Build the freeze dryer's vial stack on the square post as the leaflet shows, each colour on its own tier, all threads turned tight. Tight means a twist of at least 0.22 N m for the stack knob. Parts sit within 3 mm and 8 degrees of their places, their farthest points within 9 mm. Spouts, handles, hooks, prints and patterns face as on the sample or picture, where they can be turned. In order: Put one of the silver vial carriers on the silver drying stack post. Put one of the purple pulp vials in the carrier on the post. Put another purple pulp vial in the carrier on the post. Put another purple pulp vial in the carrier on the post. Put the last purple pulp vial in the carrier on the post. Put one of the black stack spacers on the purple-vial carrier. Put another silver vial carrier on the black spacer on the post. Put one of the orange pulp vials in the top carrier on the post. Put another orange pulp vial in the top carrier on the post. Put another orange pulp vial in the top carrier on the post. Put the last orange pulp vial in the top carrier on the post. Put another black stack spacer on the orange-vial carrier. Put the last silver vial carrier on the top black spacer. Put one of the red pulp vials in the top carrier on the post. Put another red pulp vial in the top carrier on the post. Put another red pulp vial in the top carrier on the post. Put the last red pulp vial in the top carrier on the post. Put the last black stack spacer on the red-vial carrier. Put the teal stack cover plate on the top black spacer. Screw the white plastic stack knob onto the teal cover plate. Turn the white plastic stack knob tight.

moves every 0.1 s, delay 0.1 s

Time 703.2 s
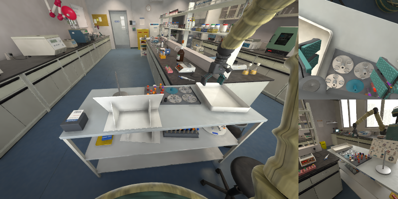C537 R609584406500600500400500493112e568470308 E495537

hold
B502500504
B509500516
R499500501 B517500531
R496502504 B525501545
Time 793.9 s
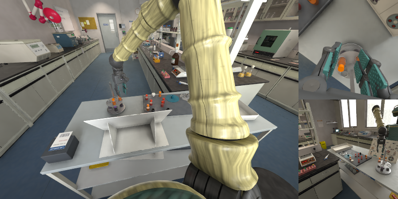C536 R450599412498600502423500436041e527477345 E463536

R543526508498494497500e526510514
R541526508499494497500
R541527508499493498500
R541527507498493498500
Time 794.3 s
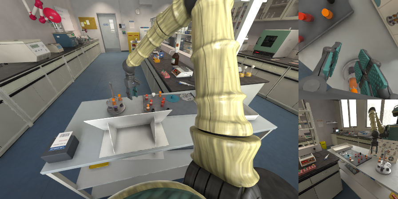C536 R469610415501600499430500429041e539481350 E463536

R541527507498494497500
R537526508499495497500
R532524506500496498500
R523518504500497499500
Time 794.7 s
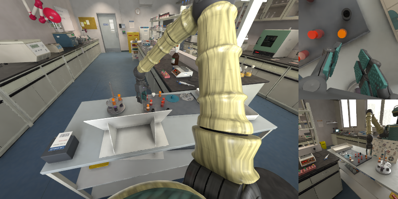C536 R486622418504600496437500422041e548486356 E463536

R513512502e508507506
R506506501
hold
R499499499
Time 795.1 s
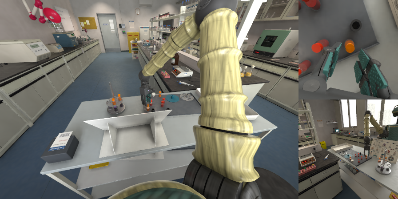C536 R493628420505600496439500421041e552489358 E463536

hold
R499501499
R500507500
R500515499
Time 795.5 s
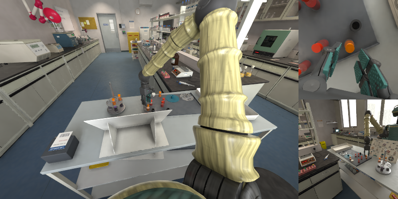C536 R493628420505600496439500421041e551489358 E463536

R500521499
R500523500
R499518500
R499509500
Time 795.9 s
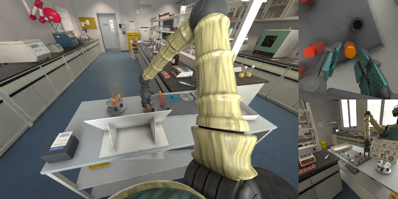C536 R493637419505600496439500421041e548493362 E463536

R500503499
R500500499
hold
R499499500500500500471
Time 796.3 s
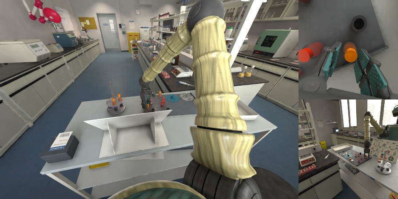C536 R493639420505600496439500421041e547494363 E463536

hold
hold
R500500499
R500499499
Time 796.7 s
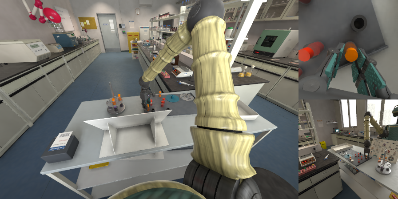C536 R493639420505600496439500421028e547494363 E463536

R500493500
R498485501
R489475505e502493494
R478468510e497494495
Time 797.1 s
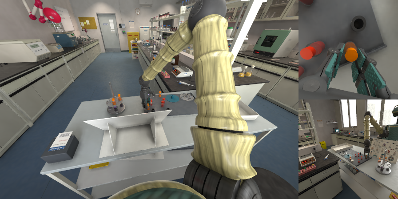C536 R493636420505600496439500421028e548492362 E463536

R468468515e487497498
R460473519e478502502
R457478521e473505506
R456481521e471508507
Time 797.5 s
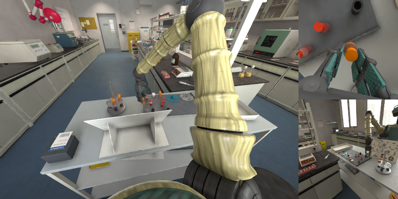C536 R480623426506600496439500421028e543491361 E463536

R455484521e469510508
R454486521e467513508
R453488520e466514508
R453489519e465516508
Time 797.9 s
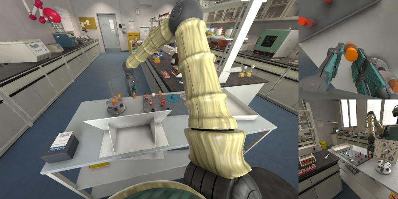C536 R461616436506600496439500421028e529496365 E463536

R452489516
R451490511
R450492502
R450494493
